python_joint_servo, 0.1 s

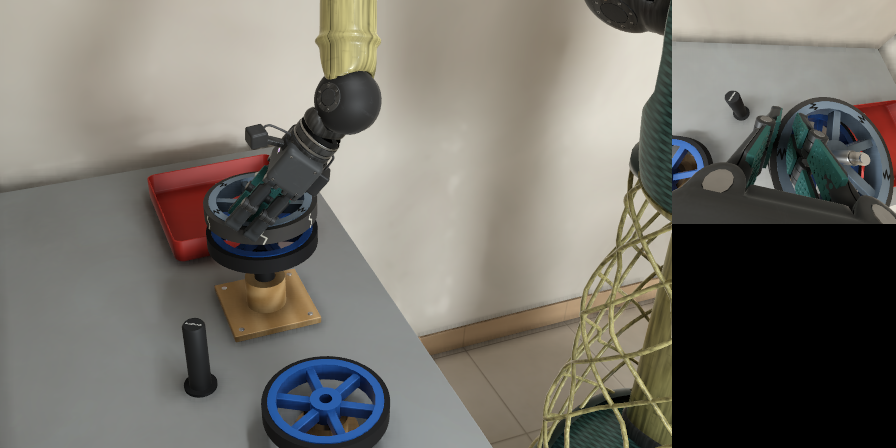R joints 142 32 6 125 -118 -49 134, 679 -430 219, 41 -45 -79, -73 -68 1, 18. Torso joints 684. Camera 1294 385 868, -58 -60 -55, -72 70 0
arm.servo_j([2.487, 0.557, 0.107, 2.180, -2.063, -0.851, 2.343])
arm.gripper.move(0.018)
torso.move(0.684)

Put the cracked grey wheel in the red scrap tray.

arm.servo_j([2.566, 0.538, 0.093, 2.187, -1.973, -0.836, 2.264])
arm.gripper.move(0.008)
